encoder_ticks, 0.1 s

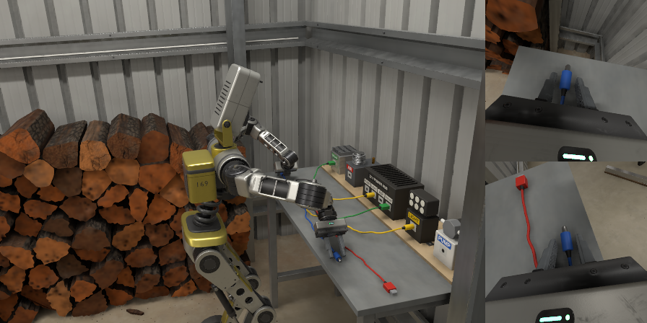R joints 100 57 -126 119 -117 107 158, 350 -400 17, -6 -74 -67, -100 8 0, 36. L joints 95 52 -120 110 -124 106 147, 409 391 17, 5 75 -65, 100 -7 0, 36. Torso joints 370. Base. Camera -247 -1633 882, 20 91 -35, 97 -23 -5
3183,2696,612,3398,714,3270,3850,36,3125,2639,685,3301,642,3255,3722,36,370,0,0,2048

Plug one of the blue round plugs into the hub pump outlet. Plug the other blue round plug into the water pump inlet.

3183,2697,612,3398,714,3270,3850,0,3126,2643,687,3304,643,3252,3722,0,370,0,0,2048
